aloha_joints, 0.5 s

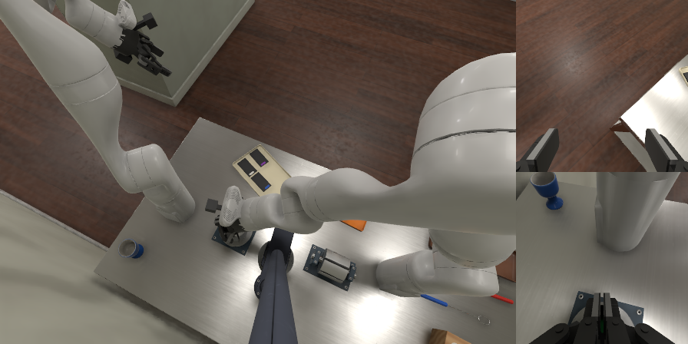R joints 97 32 11 130 29 -21 -24, 41 171 936, -7 59 -81, 99 12 0, 3. L joints -38 19 17 112 -43 67 126, 412 489 1067, 37 -44 -82, -74 -67 2, 85. Camera -102 19 1644, 40 13 -91, 31 -95 0
[-0.669, 0.336, 0.293, 1.952, -0.758, 1.171, 2.201, 1.00, 1.698, 0.556, 0.189, 2.275, 0.512, -0.360, -0.418, 0.03]

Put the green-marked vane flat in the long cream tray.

[-0.669, 0.336, 0.293, 1.951, -0.757, 1.171, 2.201, 1.00, 1.575, 0.410, 0.021, 2.231, 0.610, -0.157, -0.499, 0.00]
